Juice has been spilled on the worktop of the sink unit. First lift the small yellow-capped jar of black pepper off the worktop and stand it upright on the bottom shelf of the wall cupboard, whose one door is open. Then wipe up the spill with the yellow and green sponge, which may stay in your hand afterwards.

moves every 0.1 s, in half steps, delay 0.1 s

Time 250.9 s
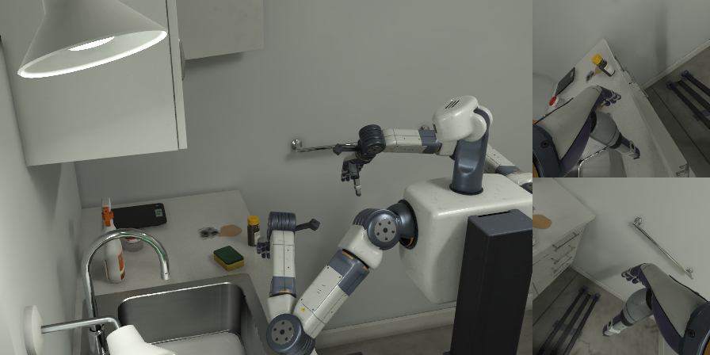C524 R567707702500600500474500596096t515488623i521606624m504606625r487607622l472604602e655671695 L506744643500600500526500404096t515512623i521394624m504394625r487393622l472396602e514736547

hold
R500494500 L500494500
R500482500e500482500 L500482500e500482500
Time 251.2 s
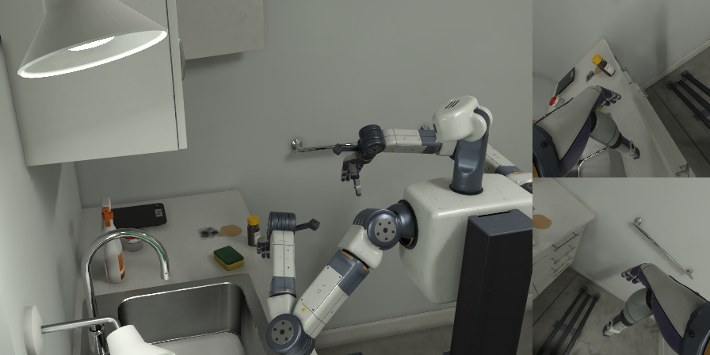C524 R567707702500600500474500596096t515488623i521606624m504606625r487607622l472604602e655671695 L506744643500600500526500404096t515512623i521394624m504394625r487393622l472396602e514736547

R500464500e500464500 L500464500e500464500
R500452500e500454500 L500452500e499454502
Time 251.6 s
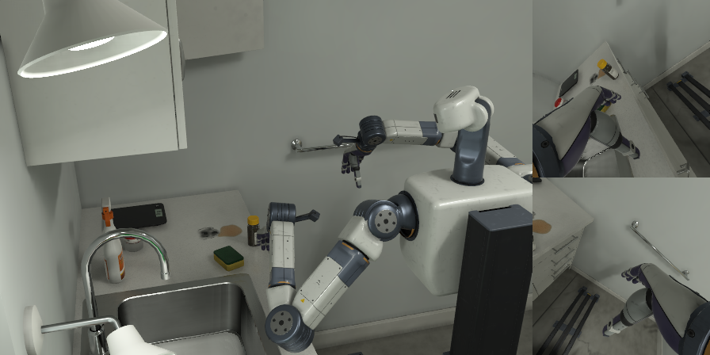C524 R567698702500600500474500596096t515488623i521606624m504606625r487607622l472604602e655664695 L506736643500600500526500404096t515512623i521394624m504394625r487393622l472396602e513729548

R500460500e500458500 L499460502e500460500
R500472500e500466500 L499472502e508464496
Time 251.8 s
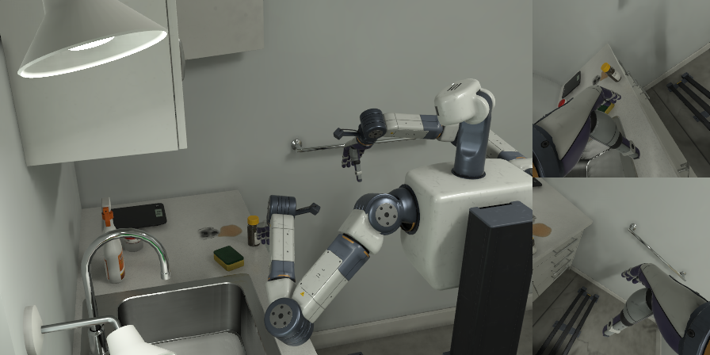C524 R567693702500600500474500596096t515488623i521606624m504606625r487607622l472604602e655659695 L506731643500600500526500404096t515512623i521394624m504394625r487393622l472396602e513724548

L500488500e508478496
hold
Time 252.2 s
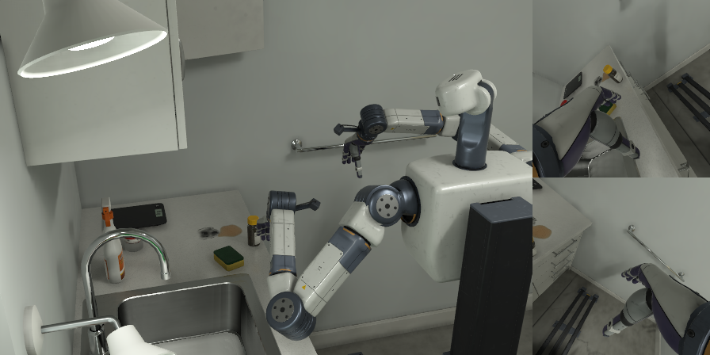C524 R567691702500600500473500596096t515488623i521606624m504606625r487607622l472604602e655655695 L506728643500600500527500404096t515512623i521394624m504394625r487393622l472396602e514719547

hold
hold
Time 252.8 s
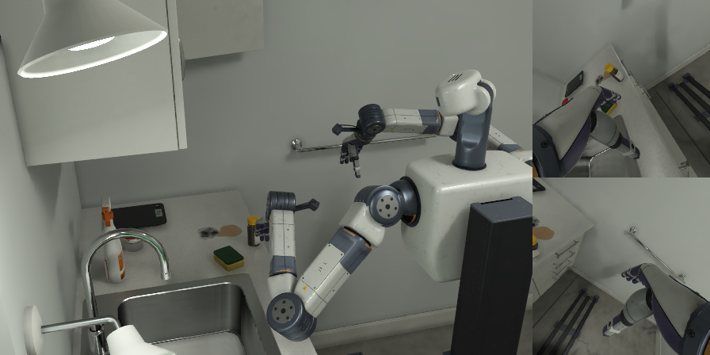C524 R564690702500600500471500596096t515488623i521606624m504606625r487607622l472604602e653655696 L504728641500600500529500404096t515512623i521394624m504394625r487393622l472396602e514719547

B513499533
B515499540
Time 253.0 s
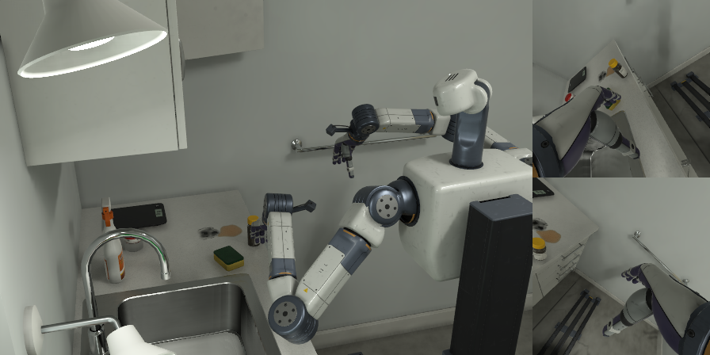C524 R558691701500600500467500594096t515488623i521606624m504606625r487607622l472604602e648655699 L501728638500600500533500406096t515512623i521394624m504394625r487393622l472396602e515719544

B518499547
B521497552
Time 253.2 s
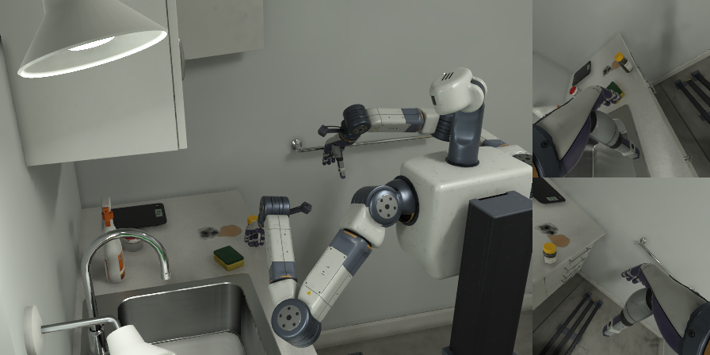C524 R550691700500600500461500592096t515488623i521606624m504606625r487607622l472604602e640655703 L497728633500600500539500408096t515512623i521394624m504394625r487393622l472396602e517719541

B524496558
B526495564
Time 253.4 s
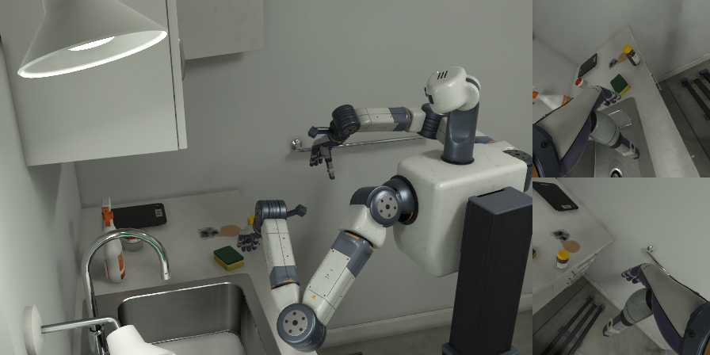C524 R540690698500600500454500589096t515488623i521606624m504606625r487607622l472604602e630655709 L493728627500600500546500411096t515512623i521394624m504394625r487393622l472396602e520719537

B528492568
B530490572
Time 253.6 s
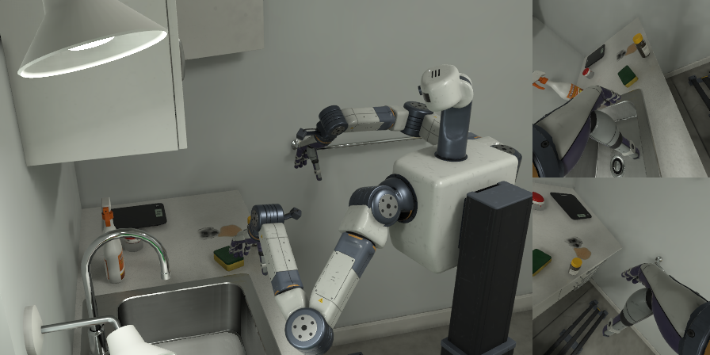C524 R528691695500600500445500584096t515488623i521606624m504606625r487607622l472604602e617655714 L488728620500600500555500416096t515512623i521394624m504394625r487393622l472396602e524720532

B532489576
B533486579
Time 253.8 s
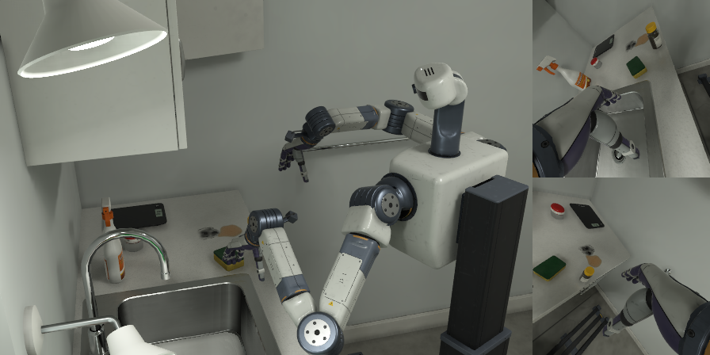C524 R516691691500600500436500577096t515488623i521606624m504606625r487607622l472604602e603655720 L485728612500600500564500423096t515512623i521394624m504394625r487393622l472396602e530720529

B534483581
B533481582
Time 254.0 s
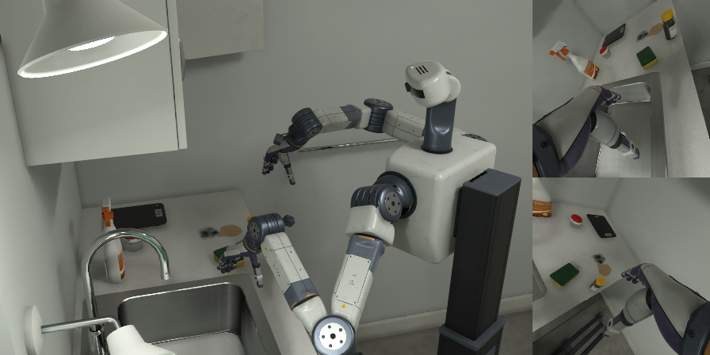C524 R505691685500600500427500569096t515488623i521606624m504606625r487607622l472604602e587655724 L483728603500600500573500431096t515512623i521394624m504394625r487393622l472396602e538720526

B532478583
B531476583
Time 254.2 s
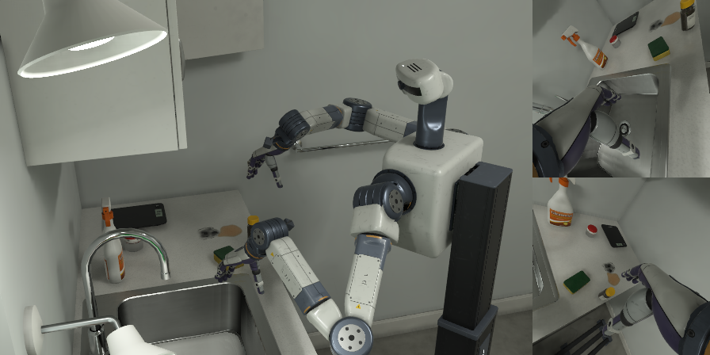C524 R494691679500600500419500559096t515488623i521606624m504606625r487607622l472604602e571655727 L483728594500600500581500441096t515512623i521394624m504394625r487393622l472396602e547720525

B530474584
B527473582
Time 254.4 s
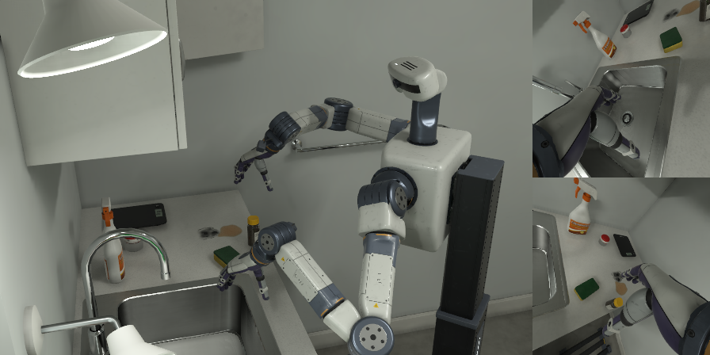C524 R486691671500600500412500548096t515488623i521606624m504606625r487607622l472604602e555655729 L486728586500600500588500452096t515512623i521394624m504394625r487393622l472396602e558720525

B524473579
B521473577
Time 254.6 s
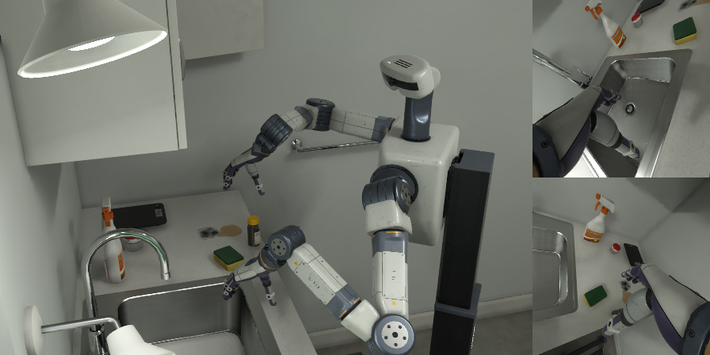C524 R480691663500600500407500537096t515488623i521606624m504606625r487607622l472604602e541655729 L490728578500600500593500463096t515512623i521394624m504394625r487393622l472396602e569720527

B519473574
B516474570
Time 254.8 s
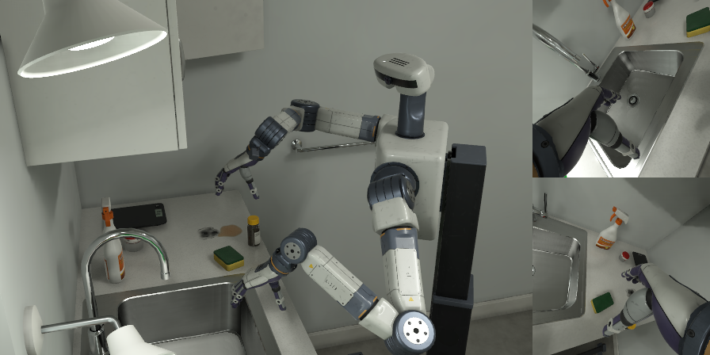C524 R476691654500600500403500526096t515488623i521606624m504606625r487607622l472604602e529655727 L496728572500600500597500474096t515512623i521394624m504394625r487393622l472396602e580720530

B513475566
B511476561
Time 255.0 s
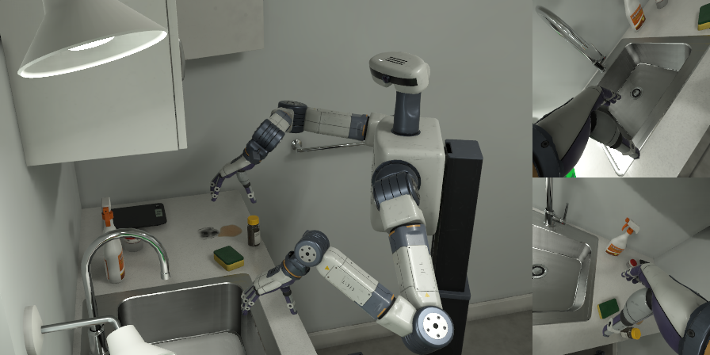C524 R474691646500600500401500515096t515488623i521606624m504606625r487607622l472604602e518655724 L503728566500600500599500485096t515512623i521394624m504394625r487393622l472396602e591720534

B509478556
B507481550
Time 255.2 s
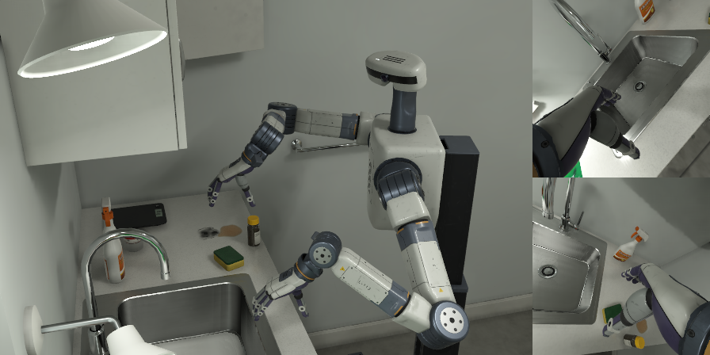C524 R474691640500600500400500506096t515488623i521606624m504606625r487607622l472604602e510655721 L510728563500600500600500494096t515512623i521394624m504394625r487393622l472396602e601720538

B505484544
B503487537
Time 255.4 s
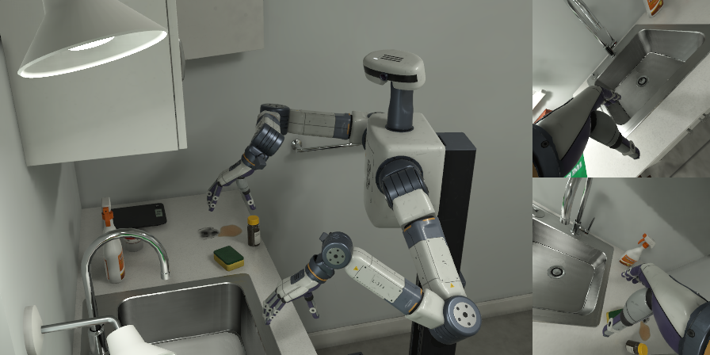C524 R474691634500600500400500499096t515488623i521606624m504606625r487607622l472604602e504655718 L516728560500600500600500501096t515512623i521394624m504394625r487393622l472396602e609720543

B502489530
B502492523
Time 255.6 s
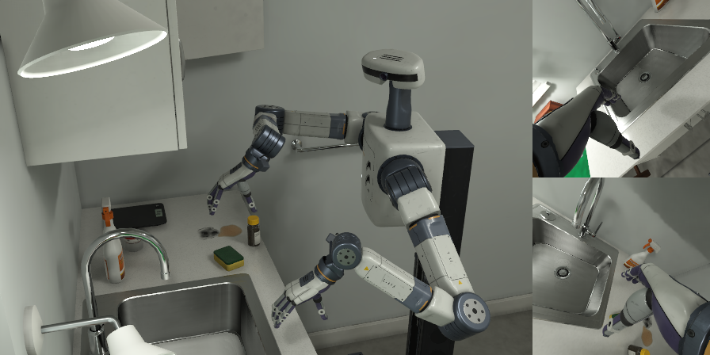C524 R475691630500600500400500493096t515488623i521606624m504606625r487607622l472604602e500655715 L521728558500600500600500507096t515512623i521394624m504394625r487393622l472396602e615720546

B501494516
B500497509
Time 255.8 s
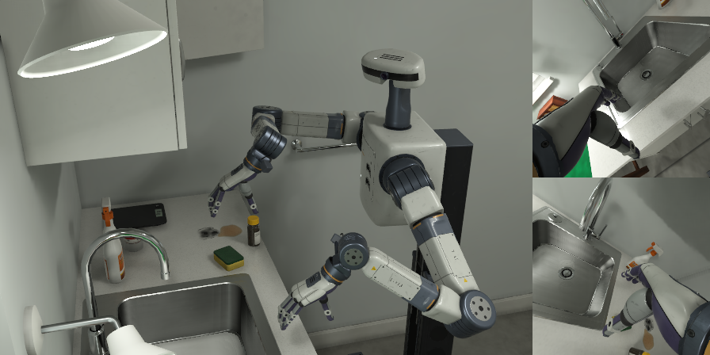C524 R476690627500600500400500490096t515488623i521606624m504606625r487607622l472604602e498655713 L524728557500600500600500510096t515512623i521394624m504394625r487393622l472396602e619719548

hold
hold
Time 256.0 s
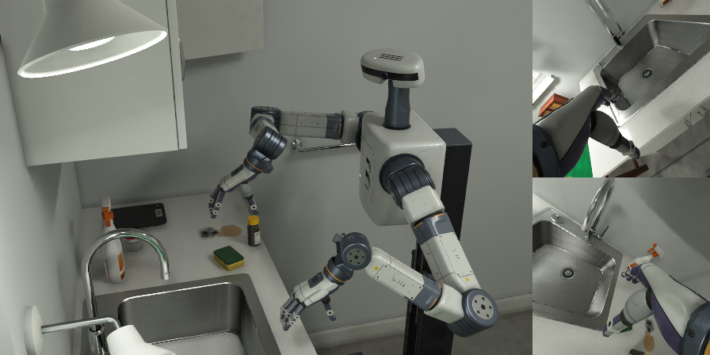C524 R476691626500600500401500489096t515488623i521606624m504606625r487607622l472604602e497655712 L525728557500600500599500511096t515512623i521394624m504394625r487393622l472396602e621719549

hold
hold
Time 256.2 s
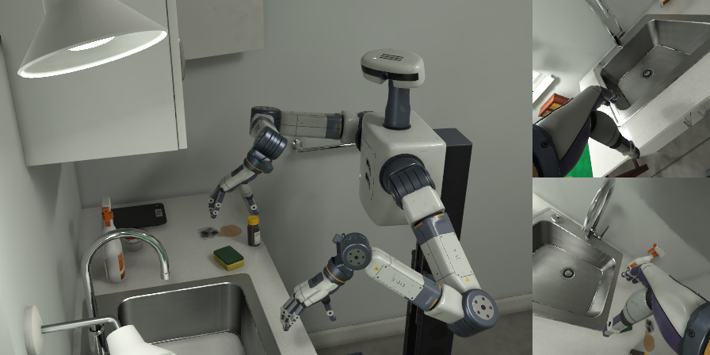C524 R476691626500600500401500489096t515488623i521606624m504606625r487607622l472604602e497655712 L525728556500600500599500511096t515512623i521394624m504394625r487393622l472396602e621719549

hold
R498498506496498499500t500511501i500489501m500488500r500488500l500491504
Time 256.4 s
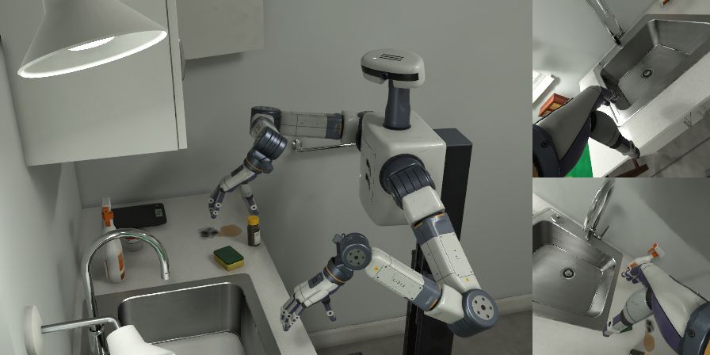C524 R476691626500600500401500489096t515488623i521606624m504606625r487607622l472604602e497655712 L525728556500600500599500511096t515512623i521394624m504394625r487393622l472396602e621719549

R495498514492496497500t500509502i500496501m500497500r500494500l500496502
R491496526486494495500t500506501i500497501m500497500l500499501
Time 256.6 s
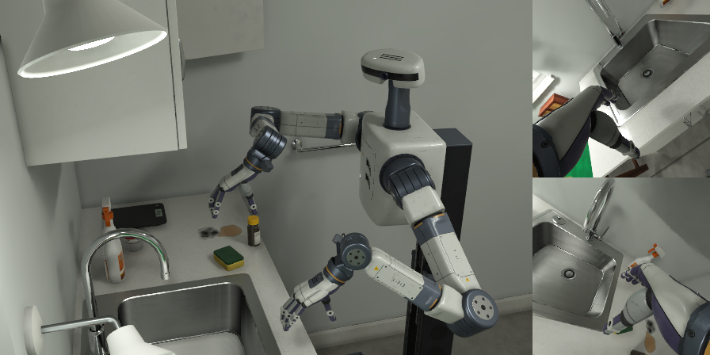C524 R476690627500600498401500488090t515494624i521599626m504600625r488600622l472599605e497655713 L525728556500600500599500511096t515512623i521394624m504394625r487393622l472396602e621719549

R488496538477492494500t500502500i500499500m500499500r500496500l500497502
R487498549470490493500t500516501i500489501m500493500r500495500
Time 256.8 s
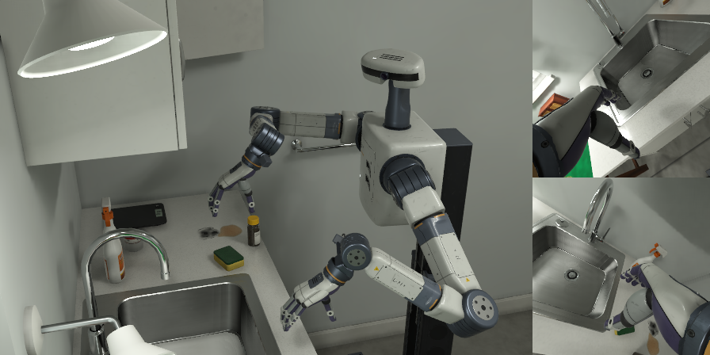C524 R475690630502600492401501486089t515497625i521600626m504601625r487600622l472600604e497657718 L525728556500600500599500511096t515512623i521394624m504394625r487393622l472396602e621719549

R486500554466490493500t500502500i500497500m500496500r500496500l501500500
R485502556465490494500t500499500i500502500m500499500l501499500
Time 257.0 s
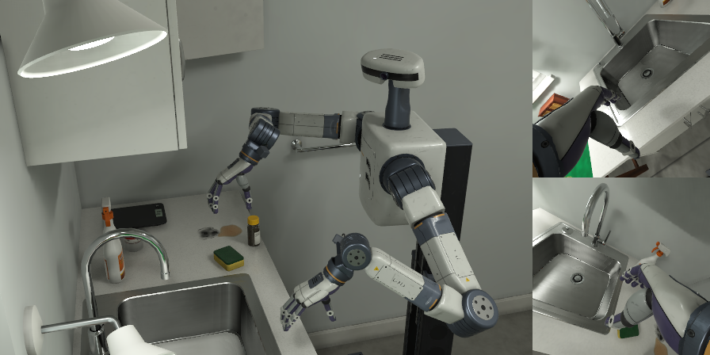C524 R474690635505598480402501482075t515505625i521593626m504596625r488595622l472596607e497660728 L525728556500600500599500511096t515512623i521394624m504394625r487393622l472396602e621719549

R486506557464492496500t500511500i500495500m500496500
R490512555464496496500t500497499i500499499m500498500l500498501
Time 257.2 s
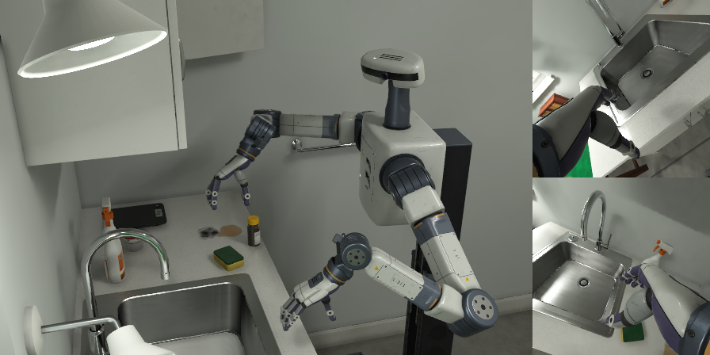C524 R473690640507594467402500478080t515501625i521596626m504596625r488595622l473597606e498666739 L525728557500600500599500511096t515512623i521394624m504394625r487393622l472396602e621719549

R492516556462498498500t500506500i500498500m500497500
R494520557461498499500t500491499i500503499m500501500
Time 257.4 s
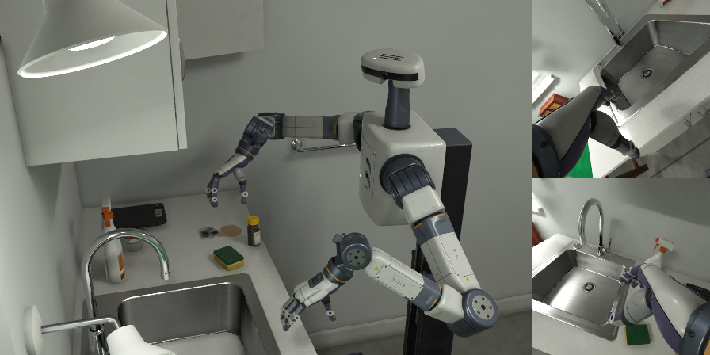C524 R472691646509589455403498477072t515506625i521592626m504594625r488595622l473596606e502672750 L525728557500600500599500511096t515512623i521394624m504394625r487393622l472396602e621719549

R495524558461500499500
R497528559462502498500
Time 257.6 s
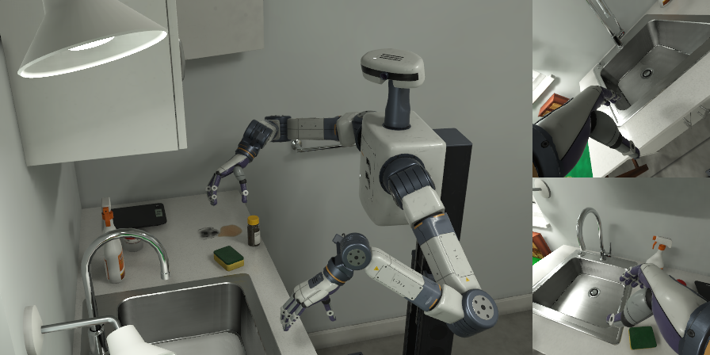C524 R472693652509582443403494477075t515504625i521593626m504594625r488595622l473596607e508678761 L525728557500600500599500511096t515512623i521394624m504394625r487393622l472396602e621719549

R499532563462504498500i500501500
R502538566463508500500
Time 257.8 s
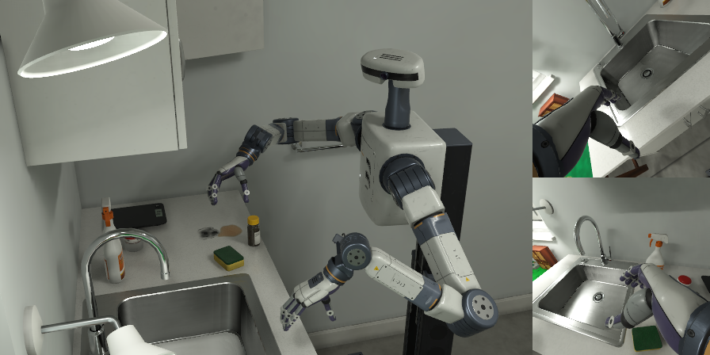C524 R471696658508572432403491479079t515500625i521594625m504594625r488595622l473596607e515684770 L525728557500600500599500511096t515512623i521394624m504394625r487393622l472396602e621719549

R507544569463510500500
R511550574464510499500
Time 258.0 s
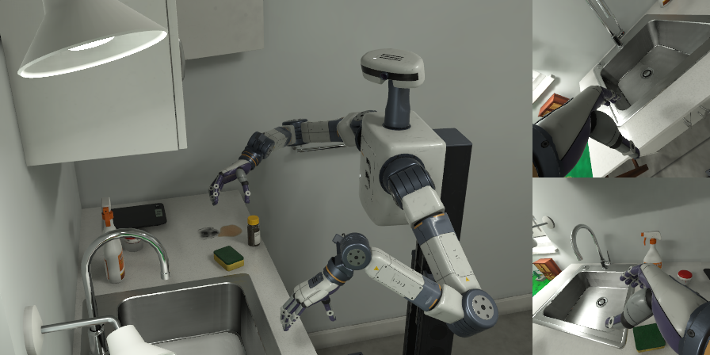C524 R472700665505563422402488484080t515500625i521594625m504594625r488595622l473596607e524689779 L525728557500600500599500511096t515512623i521394624m504394625r487393622l472396602e621719549

R513554578464512499500
R516556578467512498500
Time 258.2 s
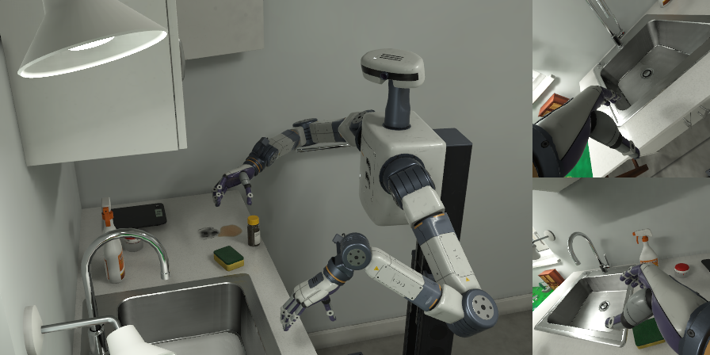C524 R473705673502552414402486489080t515500625i521594625m504594625r488595622l473596607e535692786 L525728557500600500599500511096t515512623i521394624m504394625r487393622l472396602e621719549

R517554572472512497500
R518554567478512496500
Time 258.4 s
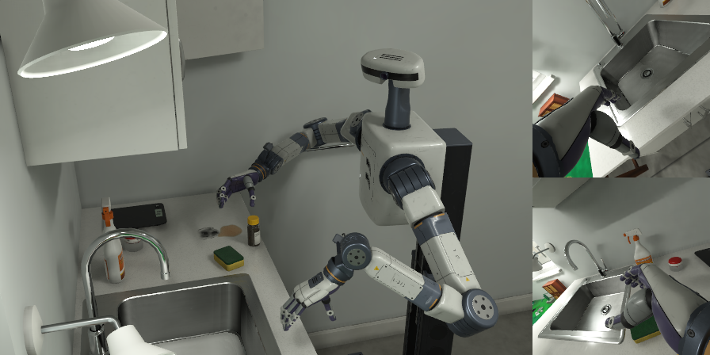C524 R475710681498541409401486496080t515500625i521594625m504594625r488595622l473596607e546694792 L525728557500600500599500511096t515512623i521394624m504394625r487393622l472396602e621719549

R518554567481512496500
R518554567482512494500
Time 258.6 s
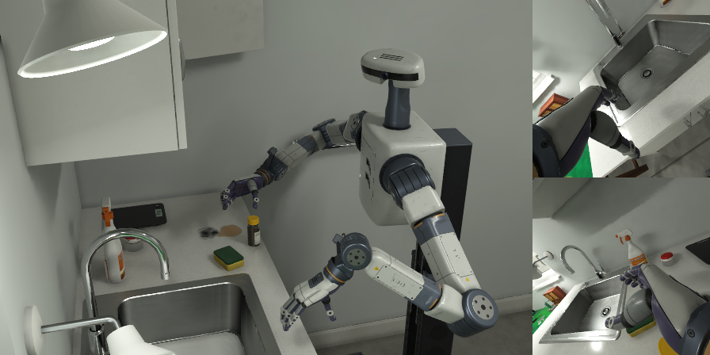C524 R477716688494534406401486501080t515500625i521594625m504594625r488595622l473596607e555697795 L525728557500600500599500511096t515512623i521394624m504394625r487393622l472396602e621719549

R523560574483512493500
R528566581484512491500
